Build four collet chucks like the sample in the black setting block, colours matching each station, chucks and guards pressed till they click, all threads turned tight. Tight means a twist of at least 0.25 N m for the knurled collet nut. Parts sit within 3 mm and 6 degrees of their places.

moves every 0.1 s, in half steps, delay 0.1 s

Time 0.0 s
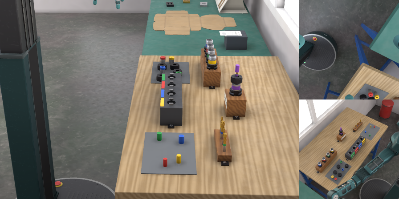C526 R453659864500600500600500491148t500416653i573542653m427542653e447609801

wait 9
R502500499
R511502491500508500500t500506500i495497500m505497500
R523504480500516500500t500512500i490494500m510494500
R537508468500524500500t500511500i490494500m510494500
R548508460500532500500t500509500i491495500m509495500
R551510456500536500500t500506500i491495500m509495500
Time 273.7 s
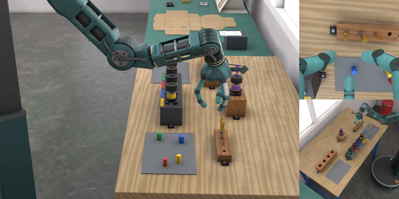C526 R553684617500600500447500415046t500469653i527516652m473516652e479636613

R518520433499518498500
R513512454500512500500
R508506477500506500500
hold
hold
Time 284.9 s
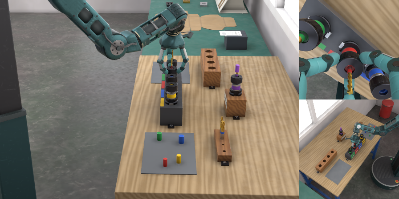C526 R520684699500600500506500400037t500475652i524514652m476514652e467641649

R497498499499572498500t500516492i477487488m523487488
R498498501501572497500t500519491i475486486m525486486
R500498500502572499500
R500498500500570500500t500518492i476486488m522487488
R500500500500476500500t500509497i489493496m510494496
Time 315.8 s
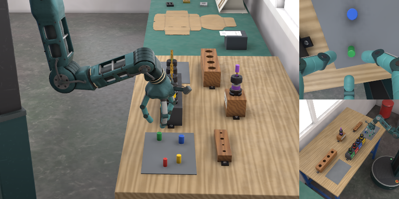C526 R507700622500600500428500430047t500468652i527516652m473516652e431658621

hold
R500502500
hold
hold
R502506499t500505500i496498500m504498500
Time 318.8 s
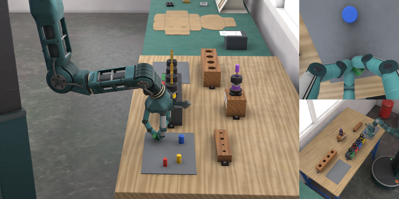C526 R507711621500600500428500430004t500498649i512507650m487508650e430659621

R500490500t500504498i491495496m508495496
R500470500500498500500t500504497i490494494m509495495
R506446506t500505497i489494494m510494495
R512426514500496500500t500506497i488493493m511494494
R523416526500494500500t500506496i487493492m512493493
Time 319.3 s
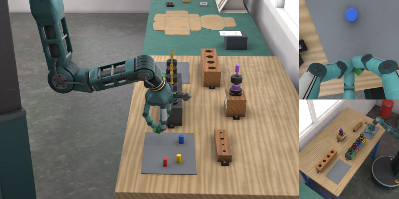C526 R507703622500600500429500430003t500499649i512507651m487508650e431659621

R537416539500492500500t500507496i486492491m513492492
R549426551501492502500t500507495m514492491
R557438562501494502500t500508495i484491490m515491491
R564450570500494500500t500509494i483490489m516491490
R566462573500494500500i482490488m517490489
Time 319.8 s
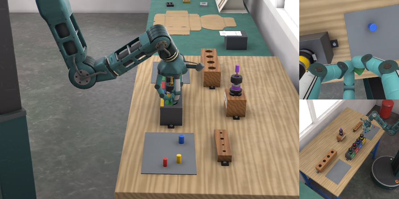C526 R519683635500600500434500425003t500500648i512507651m487508650e447655622

R563470577500492500500t500510493i481489487m518490488
R561472581500492500500t500511493m519489488
R555472586502494499500t500511492i480488485m520489486
R544472592502494499500t500512492i479488485m521488486
R531472597501492497500t500513491i478487484m521488485
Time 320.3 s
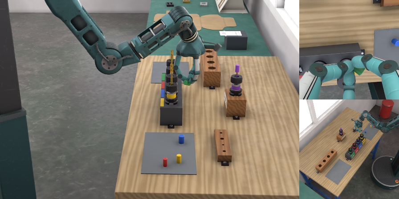C526 R535675657499600500439499421003t500500648i512507651m487508650e465647631

R517472600501492497500i477487483m522487484
R500472603502494499500t500514490i476486482m523487483
R487472601500494500500t500515489i475486481m524486482
R474472599500492500500i474485480m525486481
R465474595502492499500t500516488i474485479m526485480
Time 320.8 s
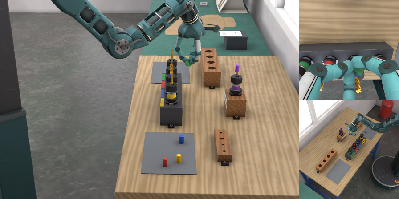C526 R536667685499600499444499417003t500500648i512507651m487508650e473639645

R460476593502494499500t500517487i473484478
R456476595502494499500i472484477m527484478
R459480591502492499500t500518486i471483476m528484477
R461488586500492500500t500515489i472484477m526485479
R469498568t500516488i472484476m527485478
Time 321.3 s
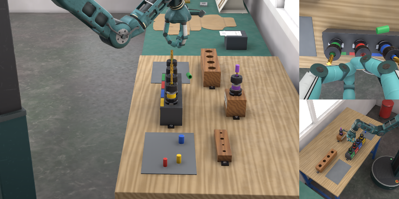C526 R525662710500600500450500413001t500504645i510506649m490506648e470634658

R483508539500498500500t500492507i501501503m498501504
hold
Rm499500503
R501500497500500500500i496498500m504498500
R500500500i495497500m505497500
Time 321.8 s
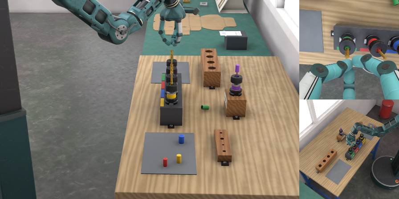C526 R522662717500600499452499412004t500497652i512507653m488507653e468633663

Rm505497500
Ri494497499m505497499
Ri494496499m506496499
Rt500504498i494496496m506496496
Ri493496496m507496496
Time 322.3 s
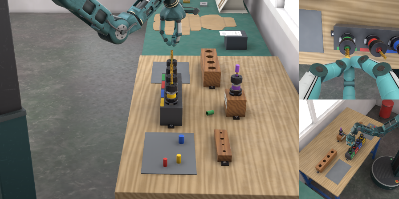C526 R522662718500600499452499412000t500495653i509505654m491505654e468633664

hold
hold
hold
Rt500503498i494497497m506497497
hold
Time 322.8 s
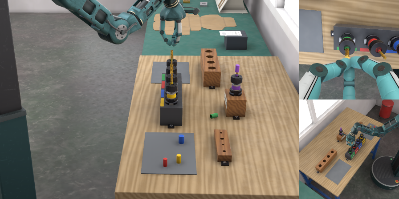C526 R522662717500600499452499412000t500495653i508505653m492505653e468633663

hold
Ri495497497m505497497
hold
hold
Rt500503498
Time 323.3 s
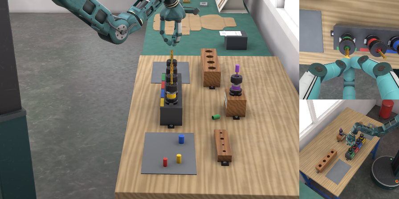C526 R522662717500600499452499412000t500495652i508505653m492505653e468633663

hold
hold
Rt500496501i501501500m499501500
Rt500477506i520512506m480512506
Rt500446507i543525506m456525506
Rt500433501i556532501m441534500
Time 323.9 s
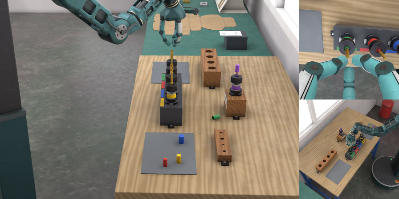C526 R522662717500600499452499412024t500481656i518511657m482511657e468633663

Rt500448495i543525496m455526495
Rt500473494i527515493m474515493
Rt500487496i513508495m489506495
Rt500493497
Rt500496498i503502498
